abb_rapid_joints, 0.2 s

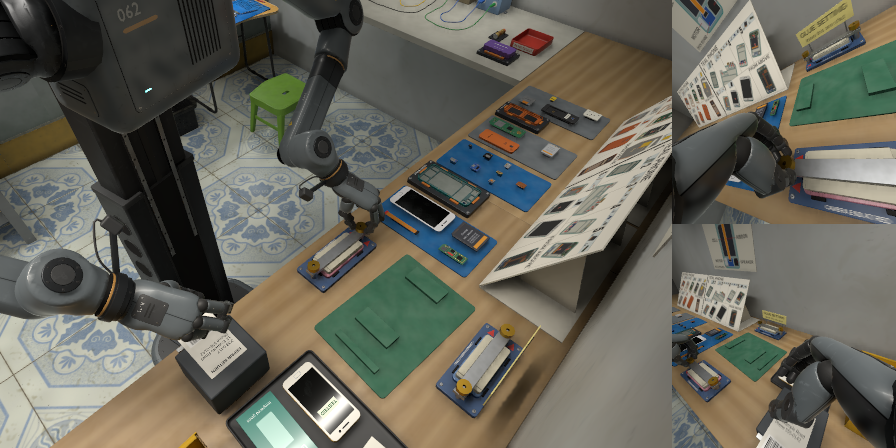R joints -49 85 -11 131 -28 1 123, 321 -216 202, -4 58 -82, 100 7 0, 34, tips 17 21 123, 26 72 124, 6 72 125, -13 40 67. L joints 14 56 -80 118 -15 -78 113, 376 175 56, 3 2 -100, -92 -38 -3, 17, tips 16 -31 123, 25 -64 124, 6 -64 124, -13 -41 58. Torso joints 859. Base. Camera 682 -430 819, -35 57 -75, 84 54 2
T_ROB_R: MoveAbsJ [-49.2,85.3,-10.6,131.4,-28.0,0.8,123.2], vmax, fine, tool0;
T_ROB_R: g_MoveTo 34.5;
T_ROB_R: Set_thumb [16.6,21.1,123.1];
T_ROB_R: Set_index [25.8,72.1,124.5];
T_ROB_R: Set_middle [5.6,72.1,124.6];
T_ROB_R: Set_ring [-13.1,40.0,66.7];
T_ROB_L: MoveAbsJ [14.4,55.8,-79.6,118.2,-14.7,-77.6,112.6], vmax, fine, tool0;
T_ROB_L: g_MoveTo 17.0;
T_ROB_L: Set_thumb [16.5,-30.6,123.0];
T_ROB_L: Set_index [25.1,-64.0,124.2];
T_ROB_L: Set_middle [5.6,-64.3,124.0];
T_ROB_L: Set_ring [-13.4,-41.0,58.2];
Set_torso [859.0];
Set_base [0.0,0.0,0.0];

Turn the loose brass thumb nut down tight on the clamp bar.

T_ROB_R: MoveAbsJ [-48.4,85.1,-11.4,131.0,-28.0,0.9,123.1], vmax, fine, tool0;
T_ROB_R: g_MoveTo 34.6;
T_ROB_R: Set_thumb [16.1,21.3,123.1];
T_ROB_R: Set_index [25.4,71.9,124.4];
T_ROB_R: Set_middle [5.6,71.8,124.1];
T_ROB_R: Set_ring [-13.2,40.0,66.8];
T_ROB_L: MoveAbsJ [18.8,66.4,-84.5,118.7,-20.1,-52.9,100.7], vmax, fine, tool0;
T_ROB_L: g_MoveTo 2.3;
T_ROB_L: Set_thumb [20.6,-60.4,110.4];
T_ROB_L: Set_index [24.2,-48.6,118.6];
T_ROB_L: Set_middle [5.6,-49.8,117.3];
T_ROB_L: Set_ring [-13.3,-41.8,57.3];
Set_torso [860.8];
